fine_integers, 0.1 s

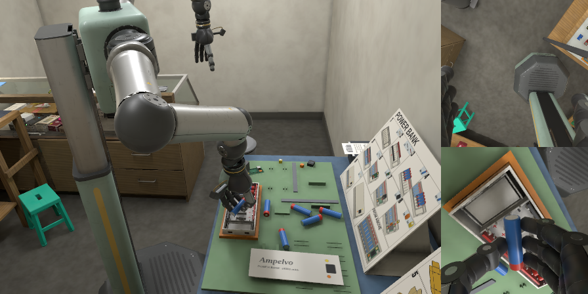R 278 -374 74, 10 15 -98, -52 85 8, 13, tips 0 -16 145, 23 15 147, 0 15 147, -23 15 147. L 414 298 303, 0 0 -100, 0 -100 0, 126, tips 0 76 145, 23 -74 147, 0 -74 147, -23 -74 147. Base. Camera 0 -1123 735, 26 83 -50, 94 -34 -7
27758,-37375,7367,-7960,28907,1822,1349,0,-1606,14452,2303,1486,14700,0,1512,14660,-2303,1528,14667,41422,29777,30251,31415,-3,-22,12610,0,7572,14487,2303,-7408,14653,0,-7408,14653,-2303,-7408,14654,0,0,0

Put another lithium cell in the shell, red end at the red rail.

29448,-34447,6998,-2955,29762,2518,1,0,-597,14051,2303,908,14502,0,1051,14550,-2303,922,14476,41462,29764,30229,31410,-2,-37,12610,0,7575,14486,2303,-7410,14652,0,-7410,14652,-2303,-7410,14652,-1,8,2
